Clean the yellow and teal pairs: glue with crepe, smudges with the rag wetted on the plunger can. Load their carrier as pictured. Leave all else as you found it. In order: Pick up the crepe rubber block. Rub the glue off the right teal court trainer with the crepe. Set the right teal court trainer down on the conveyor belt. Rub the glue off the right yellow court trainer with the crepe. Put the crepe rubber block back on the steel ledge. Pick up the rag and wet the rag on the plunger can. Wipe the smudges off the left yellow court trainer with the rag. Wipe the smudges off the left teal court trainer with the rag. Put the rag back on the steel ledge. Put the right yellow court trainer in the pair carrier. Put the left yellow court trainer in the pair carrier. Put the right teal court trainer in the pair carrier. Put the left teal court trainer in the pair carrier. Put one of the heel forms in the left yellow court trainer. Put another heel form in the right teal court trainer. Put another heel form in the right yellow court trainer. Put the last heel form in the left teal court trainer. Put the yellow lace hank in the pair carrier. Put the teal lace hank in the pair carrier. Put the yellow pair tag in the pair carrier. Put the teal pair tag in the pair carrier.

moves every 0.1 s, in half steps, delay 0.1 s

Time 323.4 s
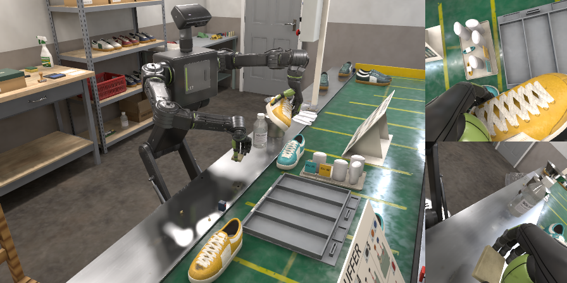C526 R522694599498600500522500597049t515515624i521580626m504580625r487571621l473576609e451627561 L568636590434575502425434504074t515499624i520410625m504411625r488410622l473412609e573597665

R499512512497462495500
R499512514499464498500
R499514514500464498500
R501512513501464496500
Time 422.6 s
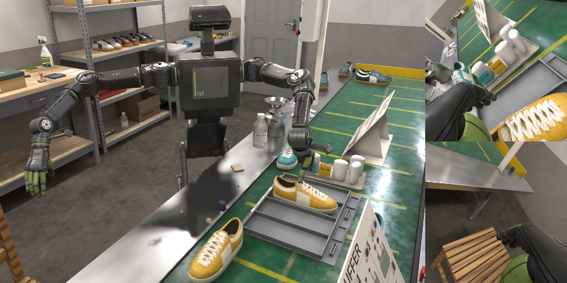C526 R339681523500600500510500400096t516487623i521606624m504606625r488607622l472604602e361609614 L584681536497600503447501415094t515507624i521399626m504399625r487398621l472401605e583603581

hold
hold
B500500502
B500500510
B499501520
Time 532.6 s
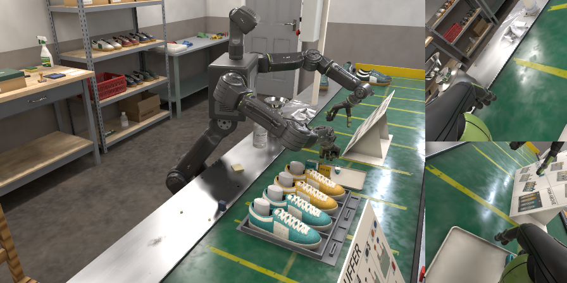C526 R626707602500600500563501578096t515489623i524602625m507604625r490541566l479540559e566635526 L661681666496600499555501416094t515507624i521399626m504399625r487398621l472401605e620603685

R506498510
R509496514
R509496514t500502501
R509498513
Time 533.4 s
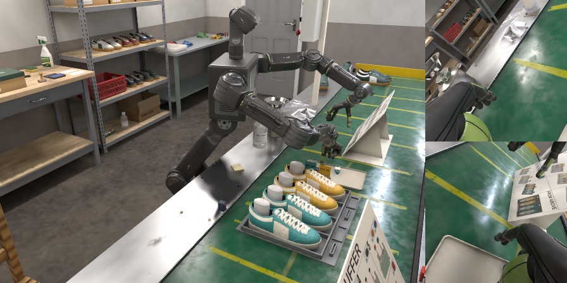C526 R629706606499600500563501578096t516490624i524602625m507604625r490541566l479540559e569635530 L661681666496600499555501417094t515507624i521399626m504399625r487398621l472401605e620603685

R498486500t499500500
hold
hold
hold
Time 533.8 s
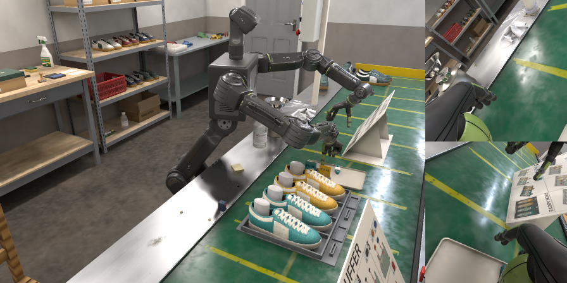C526 R629704606500600500563500578096t515490624i524602625m507604625r490541566l479540559e569635530 L661681666496600499555501417094t515507624i521399626m504399625r487398621l472401605e620603685

R495502497
R492506492
R492508492
R493506494
R497506497
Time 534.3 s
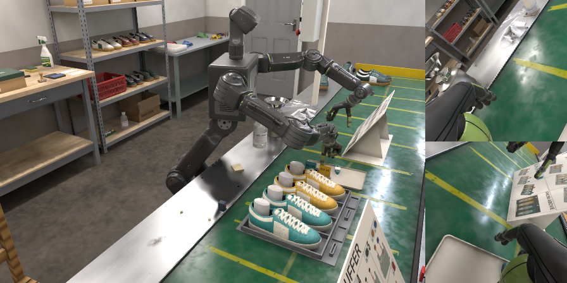C526 R628706605500600500563500578096t515490624i524602625m507604625r490541566l479540559e568636529 L661681666496600499555501417094t515507624i521399626m504399625r487398621l472401605e620603685

R498506500
hold
hold
hold
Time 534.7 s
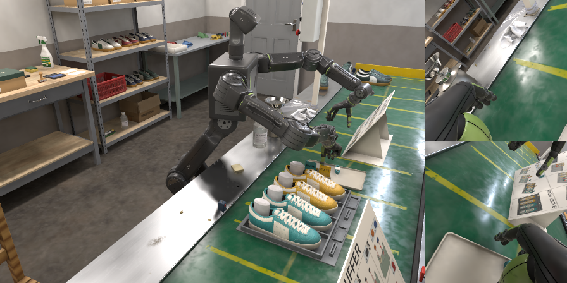C526 R628707605500600500563501578096t515490624i524602625m507604625r490541566l479540559e568636529 L661681666496600499555501417094t515507624i521399626m504399625r487398621l472401605e620603685

Rt501500500
R500500502
R501500504
R502500507
R504500507
R504500507
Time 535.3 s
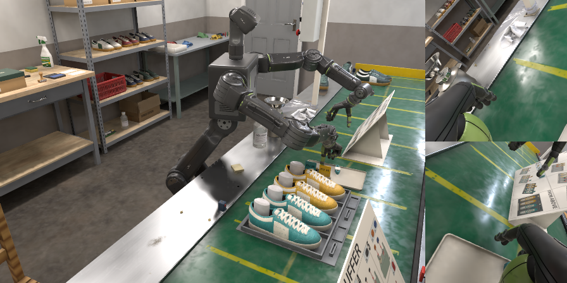C526 R629707606500600500563501578096t515488623i524602625m507604625r490541566l479540559e569636530 L661681666496600499555501417094t515507624i521399626m504399625r487398621l472401605e620603685

R506502510
R506502510
R504504507t501503501
R503504505t500504501
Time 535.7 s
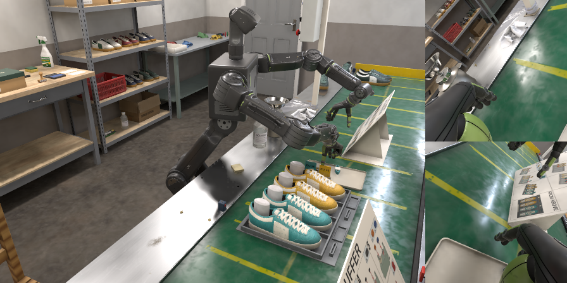C526 R631707608499600499563501578096t515487623i524602625m507604625r490541566l479540559e570637533 L661681666496600499555501417094t515507624i521399626m504399625r487398621l472401605e620603685

R501496504
R498488501
R498484500
R498486500t500499500
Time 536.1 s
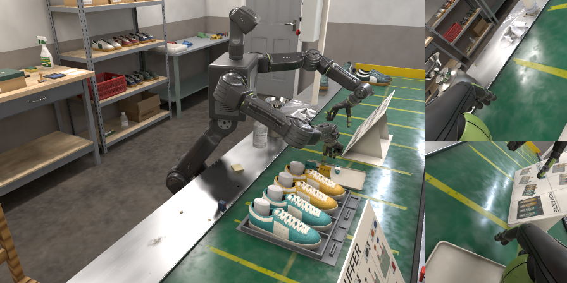C526 R631706609499600499563501578096t515491624i524602625m507604625r490541566l479540559e571636533 L661682666496600499555501416094t515507624i521399626m504399625r487398621l472401605e620603685

Rt500498500
hold
hold
R495496497500510498500t500506501i500497500m500495500
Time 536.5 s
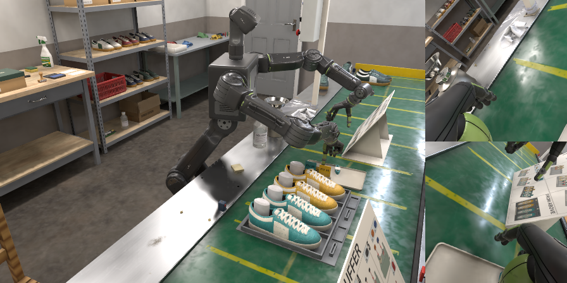C526 R632705609500600500563500578096t515490624i524602625m507604625r490541566l479540559e571636533 L661681666496600499555501416094t515507624i521399626m504399625r487398621l472401605e620603685

R493496494500520498500i500497500
R490496491498528500500m500495500
R488496489498534500500t500502500m500497500
R488494489498538500500i500504498
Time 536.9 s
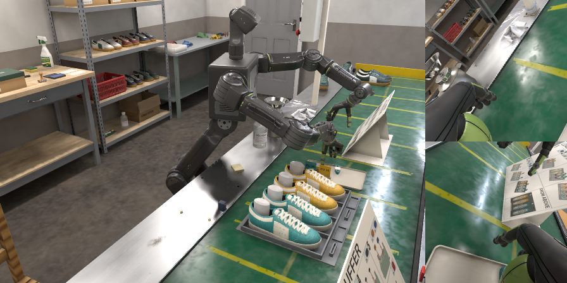C526 R630705607501600499575500566086t515496625i524595627m506599625r490541566l479540559e568638531 L661681666496600499555501417094t515507624i521399626m504399625r487398621l472401605e620603685

R490494489498538500500i500507498e490516500
R490494491498538500500t500506501i500505499m500496500r500500499e493516502
R490494489498538500500t499500500i500504498m500499500r500499500e495516505
R488496489498536500500t500499500i500501499m500501500
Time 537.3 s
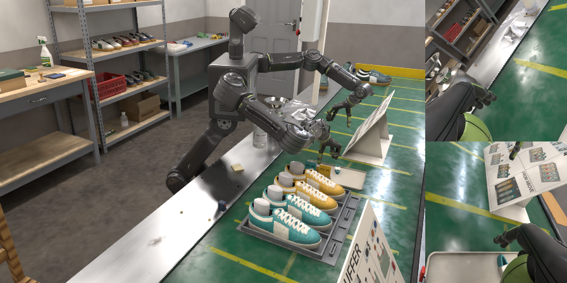C526 R629704605501600498591500542083t515499625i523599626m506596625r490541566l479540559e566642531 L661682666496600499555501417094t515507624i521399626m504399625r487398621l472401605e620603685

R490494491496536499500i500499499
R488496491496538501500i500498500
R490494491498538500500
R490494489498536500500
